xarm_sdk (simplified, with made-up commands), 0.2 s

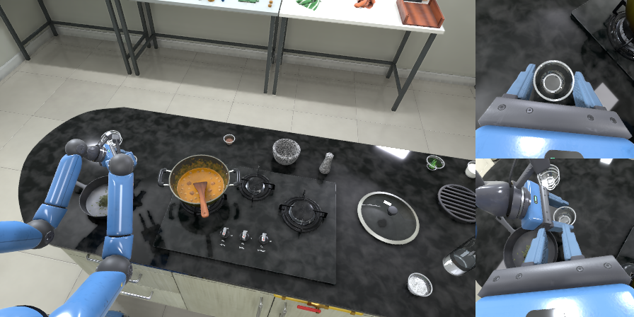R 599 232 1041, 35 64 -69, 88 -47 1, 28. L 665 293 936, 62 -33 -71, -46 -89 1, 66. Base. Camera 210 -540 1959, 54 34 -77, 54 -84 1
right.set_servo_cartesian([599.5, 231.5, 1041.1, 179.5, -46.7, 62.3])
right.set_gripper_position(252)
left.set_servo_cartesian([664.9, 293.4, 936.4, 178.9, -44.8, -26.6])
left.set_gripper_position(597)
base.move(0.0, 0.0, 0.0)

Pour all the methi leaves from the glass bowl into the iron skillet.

right.set_servo_cartesian([599.7, 231.6, 1040.9, 179.5, -46.7, 62.3])
left.set_servo_cartesian([714.7, 286.4, 918.9, 179.8, -45.1, -24.8])
left.set_gripper_position(509)
base.move(0.1, 0.0, 0.0)
